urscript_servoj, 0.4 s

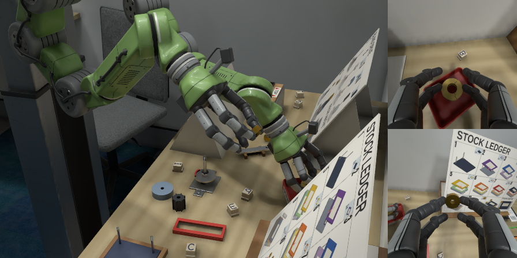R joints 23 -32 73 93 152 95 -139, 542 -390 310, 76 -31 -58, -18 -94 28, 23, tips 19 -18 147, 18 21 147, -18 17 146, -18 -17 146. L joints -36 32 9 52 145 66 -81, 672 -161 64, 63 -16 -76, -24 -97 0, 37, tips 18 27 147, 18 -27 147, -18 -27 147, -18 27 147. Torso joints 729. Base. Camera 659 -1074 741, -25 82 -51, 96 28 -3
servoj([0.3957, -0.5617, 1.2801, 1.6215, 2.6456, 1.6516, -2.4221]) # right
rq_move(208) # right
set_thumb([0.019, -0.018, 0.147]) # right
set_index([0.018, 0.021, 0.147]) # right
set_middle([-0.018, 0.017, 0.146]) # right
set_ring([-0.018, -0.017, 0.146]) # right
servoj([-0.6350, 0.5670, 0.1597, 0.9080, 2.5235, 1.1497, -1.4115]) # left
rq_move(179) # left
set_thumb([0.018, 0.027, 0.147]) # left
set_index([0.018, -0.027, 0.147]) # left
set_middle([-0.018, -0.027, 0.147]) # left
set_ring([-0.018, 0.027, 0.147]) # left
set_torso([0.729])
set_base([0.000, 0.000, 0.0000])

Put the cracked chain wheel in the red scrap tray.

servoj([0.3954, -0.5628, 1.2805, 1.6228, 2.6453, 1.6518, -2.4220]) # right
rq_move(240) # right
set_thumb([0.019, -0.012, 0.145]) # right
set_index([0.018, 0.012, 0.145]) # right
set_middle([-0.018, 0.012, 0.145]) # right
set_ring([-0.018, -0.012, 0.144]) # right
servoj([-0.6398, 0.6163, 0.0951, 0.8263, 2.5326, 1.0369, -1.3219]) # left
rq_move(174) # left
set_thumb([0.018, 0.029, 0.147]) # left
set_index([0.018, -0.029, 0.147]) # left
set_middle([-0.018, -0.016, 0.144]) # left
set_ring([-0.018, 0.017, 0.143]) # left
